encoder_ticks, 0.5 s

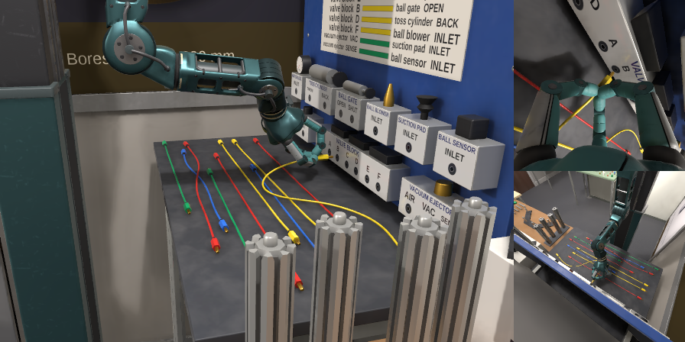R joints 2 -10 93 37 -66 38, 450 47 48, 70 -4 -72, 31 -88 35, 0, tips 0 -10 138, 5 3 135, -9 5 137. Torso joints 812. Base. Camera 55 -895 375, 25 91 -34, 97 -26 1
2066,1937,3107,2464,1295,2476,0,0,-10,138,5,3,135,-9,5,137,812,0,0,2048

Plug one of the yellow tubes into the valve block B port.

2080,1964,3067,2476,1296,2443,1,0,5,126,-9,-5,122,9,-6,120,812,0,0,2048
